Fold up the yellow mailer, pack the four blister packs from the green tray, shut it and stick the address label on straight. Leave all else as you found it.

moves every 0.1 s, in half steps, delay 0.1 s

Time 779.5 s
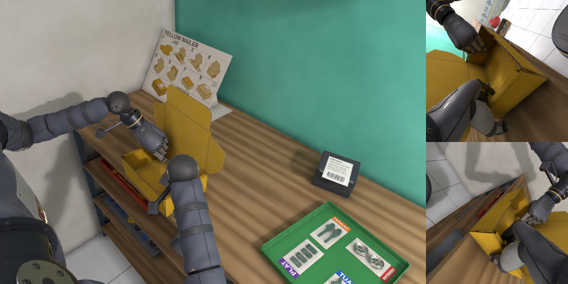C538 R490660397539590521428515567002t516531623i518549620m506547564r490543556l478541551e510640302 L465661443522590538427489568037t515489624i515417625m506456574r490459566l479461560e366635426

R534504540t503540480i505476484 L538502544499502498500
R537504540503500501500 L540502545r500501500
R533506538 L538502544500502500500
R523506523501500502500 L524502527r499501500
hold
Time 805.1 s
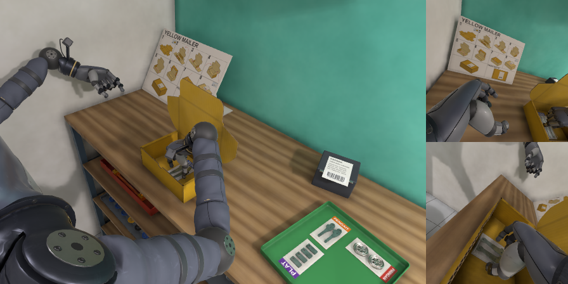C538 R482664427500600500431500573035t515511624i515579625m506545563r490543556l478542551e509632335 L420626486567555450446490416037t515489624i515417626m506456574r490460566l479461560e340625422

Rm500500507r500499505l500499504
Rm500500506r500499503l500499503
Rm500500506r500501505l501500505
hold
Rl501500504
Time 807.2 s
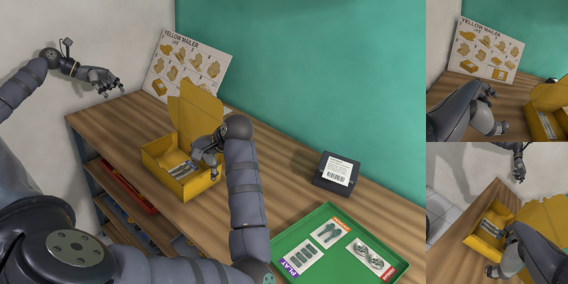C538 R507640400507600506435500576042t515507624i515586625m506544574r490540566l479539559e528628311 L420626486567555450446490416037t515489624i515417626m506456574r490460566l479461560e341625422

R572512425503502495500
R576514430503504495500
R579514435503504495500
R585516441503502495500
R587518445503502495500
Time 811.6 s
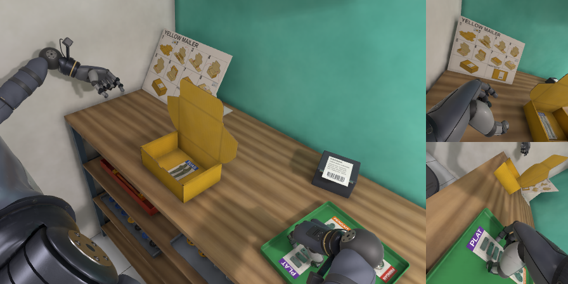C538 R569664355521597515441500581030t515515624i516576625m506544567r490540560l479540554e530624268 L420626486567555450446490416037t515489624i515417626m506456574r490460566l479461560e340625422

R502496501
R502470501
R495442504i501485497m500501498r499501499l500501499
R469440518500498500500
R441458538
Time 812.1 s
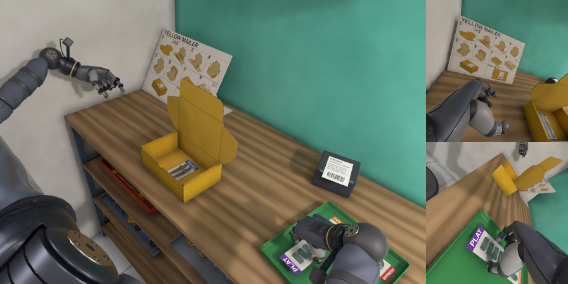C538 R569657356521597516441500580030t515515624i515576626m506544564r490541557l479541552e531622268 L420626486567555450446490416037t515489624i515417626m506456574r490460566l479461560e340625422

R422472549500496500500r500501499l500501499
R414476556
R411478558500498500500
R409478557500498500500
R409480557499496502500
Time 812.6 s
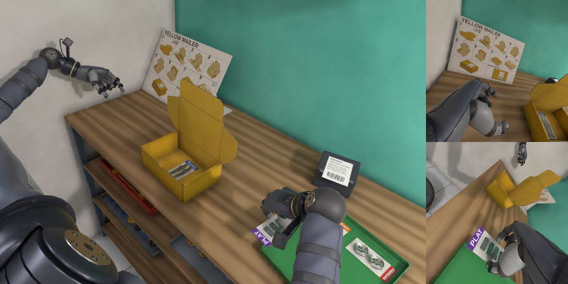C538 R549649368521596516439500579030t515515624i515576625m506545562r490542556l478542551e531624273 L420626486567555450446490416037t515489624i515417626m506456574r490460566l479461560e340625422

R411480558501496503500
R411478558502496501500
R411478558
R413480562500496500500
R418484568
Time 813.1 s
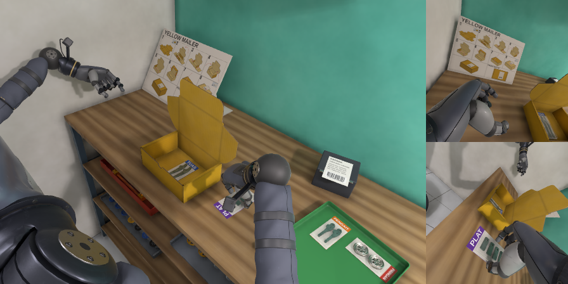C538 R525643384520597516436500577030t515515624i515576625m506545562r490542556l478542551e531628288 L420626486567555450446490416037t515489624i515417626m506456574r490460566l479461560e340625422

R422486573502496501500
R426488578
R429494580500498500500e469506593
R433498583500496500500
R434504584
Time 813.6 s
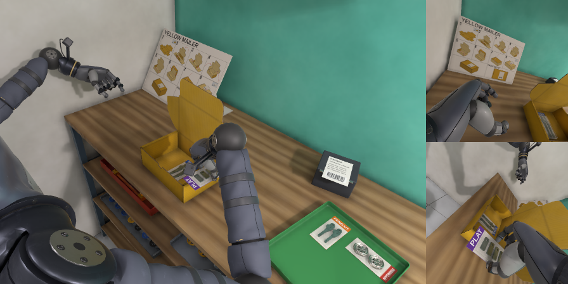C538 R504640405519597517434500575030t515515624i515576625m506545562r490542556l478542551e525630312 L420626485567555450446490416037t515489624i515417626m506456574r490460566l479461560e340625422

R438508586503498499500
R438510589503496499500
R443508582
R464506550
hold
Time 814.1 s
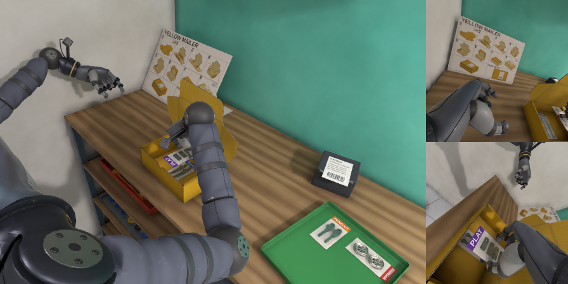C538 R487642428519597517432500573030t515515624i515576625m506545562r490542556l478542551e514627335 L420626486567555450446490416037t515489624i515417626m506456574r490460566l479461560e340625422

hold
Rt500515498r500501500
hold
R499500502
R500514500
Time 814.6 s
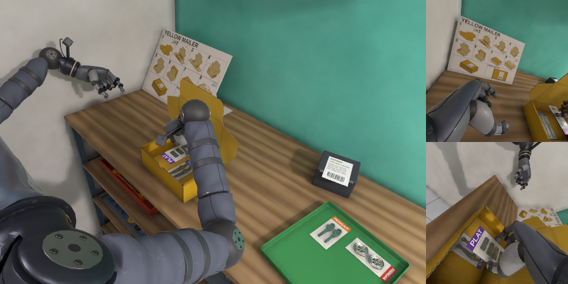C538 R485643430519597518432500573030t515515624i515576625m506545562r490543556l478542551e513627336 L420626485567555450446490416037t515489624i515417626m506456574r490460566l479461560e340625422

R501542498
R502562497
R502564497
R499556497
R498542499
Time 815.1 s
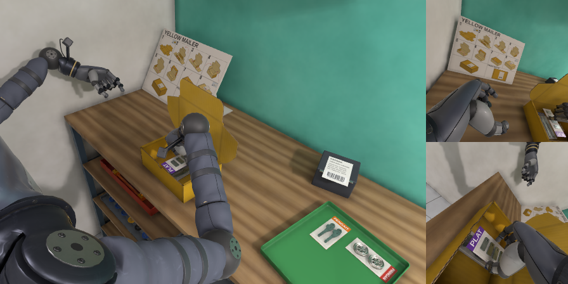C538 R485654430519597518432500573030t514515624i515576625m506545562r490543556l478542551e512632333 L420626486567555450446490416037t515489624i515417626m506456574r490460566l479461560e340625422

R500526500
hold
hold
hold
Rt500508499i501493499
Rt499500500i500499500
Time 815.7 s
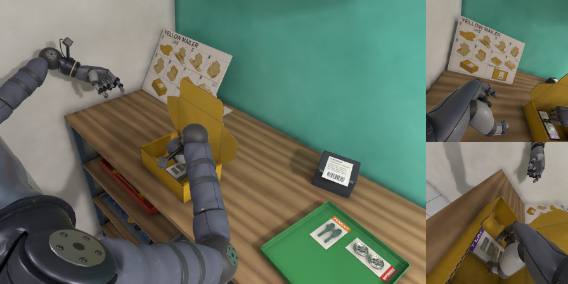C538 R485660430519597518432500573031t514515624i515576625m506545562r490543556l478542551e510634331 L420626486567555450446490416037t515489624i515417626m506456574r490460566l479461560e340625422

Rt500498500i500501500
Rt500497500i500502500
Rt500497500i500504500
Rt500493500i500509500m500499503r500499502l500499501
Rt501495500m500499507r500500504l501498505
Rt501497500i500505500m500499509r500499504l500499503
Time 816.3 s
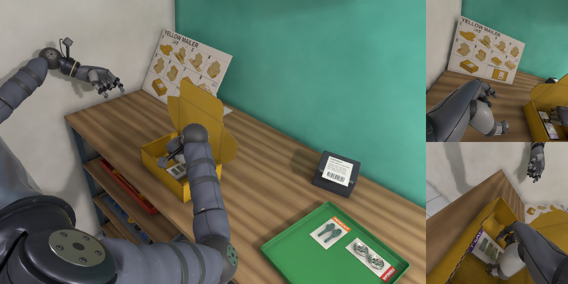C538 R485660430519597518432500573040t514509624i515583626m506544564r490542557l478542552e510634331 L420626486567555450446490416037t515489624i515417626m506456574r490460566l479461560e340625422

Rt501500500r500497504l501498505
Rm500500505r500498504l500499504
Rr500498504
Rr500500502
Rm500500501r500500502l501500501
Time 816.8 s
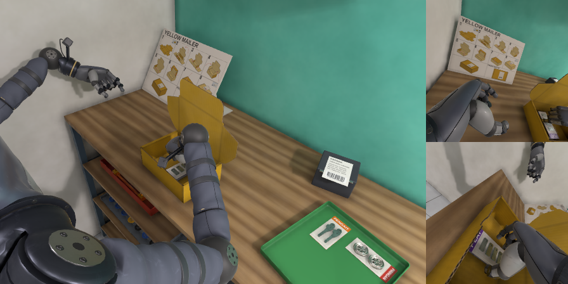C538 R485660430519597518432500573042t515507624i515586626m506543574r490540565l479539559e511634331 L420626486567555450446490416037t515489624i515417626m506456574r490460566l479461560e340625422

hold
Rr500500502
Rl500500501
R501478498
R501436498
R507414490
R518424473498500499500
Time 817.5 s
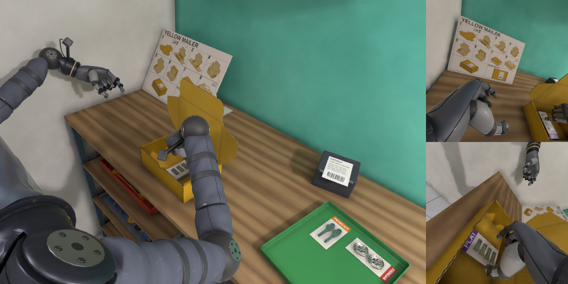C538 R485651429519596518432499573042t515507624i515586626m506543574r490540566l479539560e512632332 L420626486567555450446490416037t515489624i515417626m506456574r490460566l479461560e340625422

R536450450498502499500
R552470429
R558484416499502502500
R559486415499504502500
R560492417
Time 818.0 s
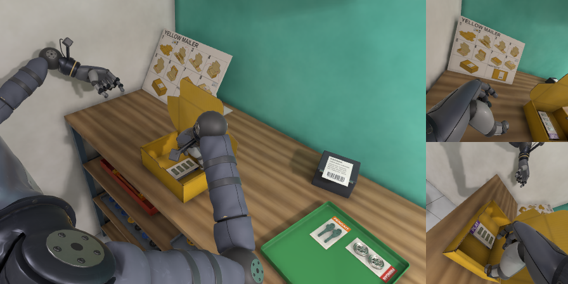C538 R497640413519596518433500574042t515507624i515586626m506543574r490540566l479539560e521629322 L420626485567555450446490416037t515489624i515417626m506456574r490460566l479461560e341625422

R565500421498504499500
R569508421e522504413
R571510422499502502500
R576512433499504502500
R586514451
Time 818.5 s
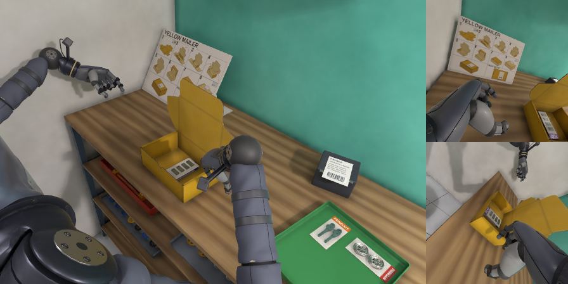C538 R515641391520597517436500576042t515507624i515586626m506543574r490540566l479539560e529630299 L420626485567555450446490416037t515489624i515417626m506456574r490460566l479461560e341625422

R592514467500502500500
R598514476500504500500
R601512479
R603512480498502499500
R602514481498502499500
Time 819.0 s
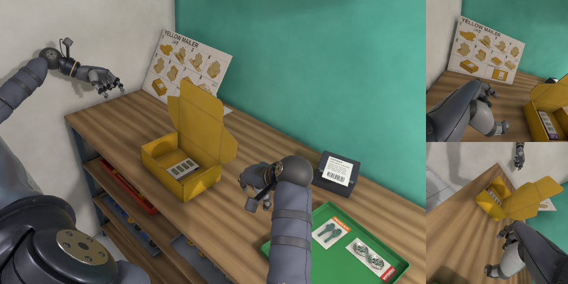C538 R541645383520597516438499578042t515507624i515586626m506543574r490540566l479539560e532626287 L420626486567555450446490416037t515489624i515417626m506456574r490460566l479461560e340625422

R599514482500504500500
R602512481
R603514480
R600514480499502497500
R600514480499504497500
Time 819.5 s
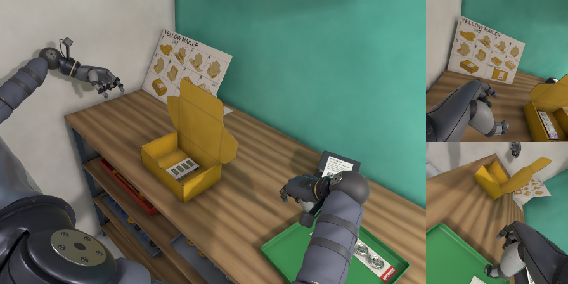C538 R569649378520597516439499579042t515507624i515586626m506543574r490540566l479539560e535621289 L420626485567555450446490416037t515489624i515417626m506456574r490460566l479461560e340625422

R599512482500504500500
R600512483500504500500
R577510486
R536506493
hold
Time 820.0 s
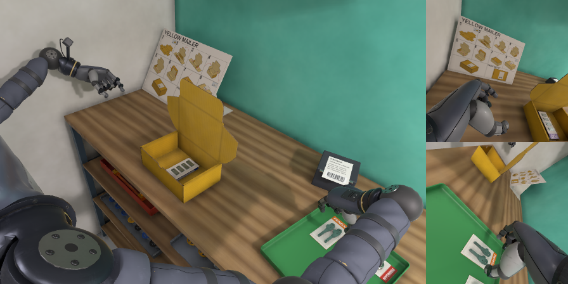C538 R593652373520597516442499581042t515507624i515586626m506543574r490540566l479539560e539612300 L420626486567555450447490416037t515489624i515417626m506456574r490460566l479461560e340625422

hold
hold
R498528499
R498556499
R497558501
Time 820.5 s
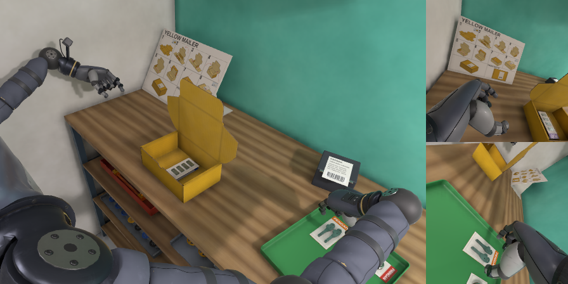C538 R593656373521597515442500581042t515507624i515586626m506543574r490540566l479539560e539613300 L420626486567555450446490416037t515489624i515417626m506456574r490460566l479461560e340625422

R500542500
R500522500
R498508499
hold
hold
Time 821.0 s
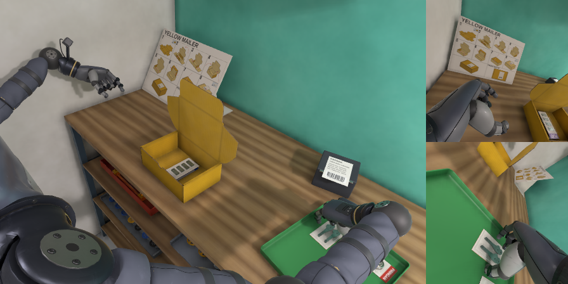C538 R592664373521597515442500581042t515507624i515586626m506543574r490540566l479539560e537616302 L420626486567555450446490416037t515489624i515417626m506456574r490460566l479461560e340625422

Rt500504500i501497500
Ri501496500
Rt500504500i500496500
Rt500504500i500495500
Ri500495500
Rt500503500i500495500
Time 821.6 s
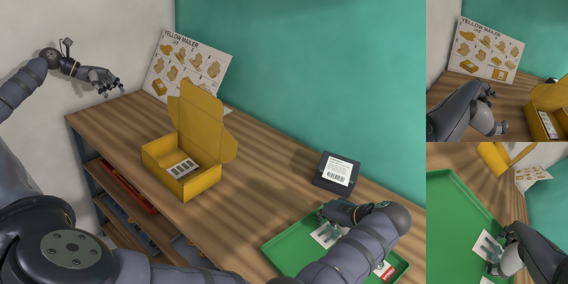C538 R592664373521597515442500581034t515513624i515580626m506543574r490540566l479539560e537616301 L420626486567555450446490416037t515489624i515417626m506456574r490460566l479461560e340625422

Rt500503500i500495500
Rt500504500i500499500
Rt500503500i500496500
Rt501508499i501491499m500500498r500501498l500500498
Rt501513498i501485497m500500497r500500497
Rt501514498m500500497r500500497l501500497
Rt501516498i502485497m500500497r500500497
Rm500500497r500500497l501501498
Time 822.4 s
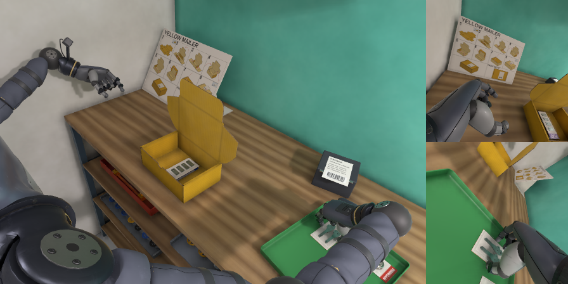C538 R593664373521597515442500581030t515515624i515576625m506543571r490540563l479539557e537616301 L420626486567555450446490416037t515489624i515417626m506456574r490460566l479461560e340625422

Rm500500497r500500497l500500498
Rm500500497r500500497l500500498
hold
Rm500500497r500501497l500501498
hold
Ri501485498m500500497l500501498
R500494500m500501498r499501498l500501498
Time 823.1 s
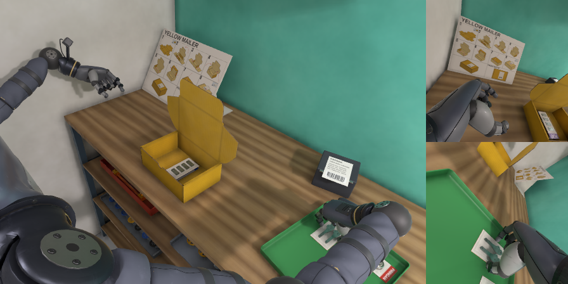C538 R592664373521597515442500581030t515515624i516576625m506544565r491541558l479541553e537616301 L420626486567555450446490416037t515489624i515417626m506456574r490460566l479461560e340625422

R500468500
R494440501
R464442507i501485497m500501499r500502499
R429460513
R407476517500498500500
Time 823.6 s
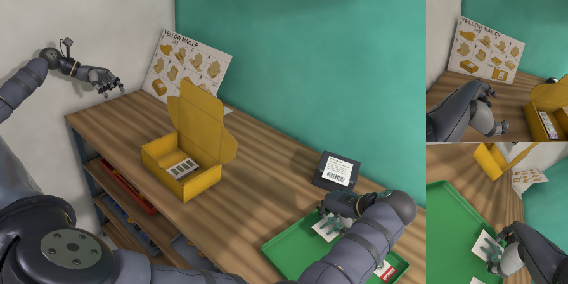C538 R589654374521597515442500581030t515515624i515576626m506545563r490542556l478542551e538615298 L420626486567555450446490416037t515489624i515417626m506456574r490460566l479461560e340625422

R398480519500496500500
R393484520
R392484521501496503500
R392484521e491514482
R392482521
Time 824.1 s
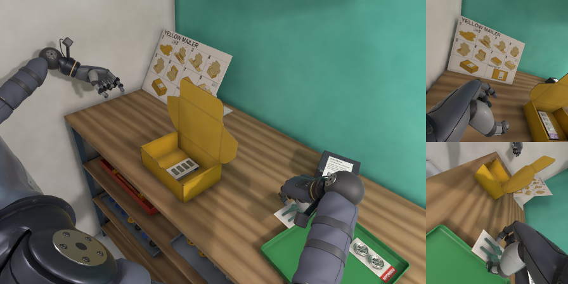C538 R562649379521596516440500580030t515515625i515576625m506545562r490543556l478542551e534623288 L420626486567555450446490416037t515489624i515417626m506456574r490460566l479461560e341625422

R393482520500496500500
R393484520
R393484520501496503500
R393482523501496503500
R400482534
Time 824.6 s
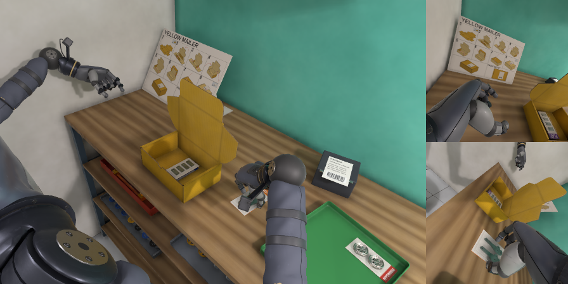C538 R530644385520597516437500578030t515515625i515576625m506545562r490543556l478542551e531628290 L420626486567555450446490416037t515489624i515417626m506456574r490460566l479461560e340625422

R407484549500496500500
R414488563
R422488573500496500500
R425492580502496501500
R425498580502496501500
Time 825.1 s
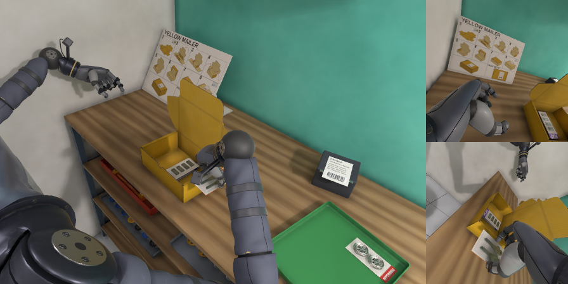C538 R506640401520597517435500576030t515515625i515576625m506545562r490543556l478542551e526630311 L420626486567555450446490416037t515489624i515417626m506456574r490460566l479461560e340625422

R425504580500496500500
R426508578500496500500
R423510579502496501500
R429510573
R456504545501498498500
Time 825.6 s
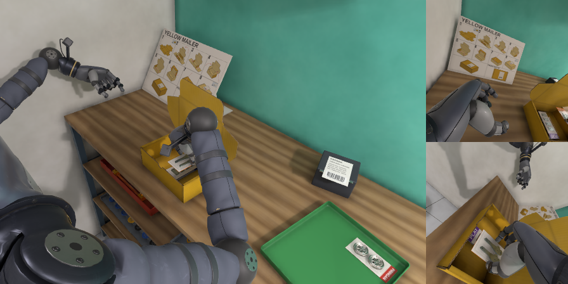C538 R486642423519597517432500573030t515515625i515576625m506545562r490543556l478542551e515628333 L420626486567555450446490416037t515489624i515417626m506456574r490460566l479461560e340625422

hold
hold
hold
R503500499502500501500
hold
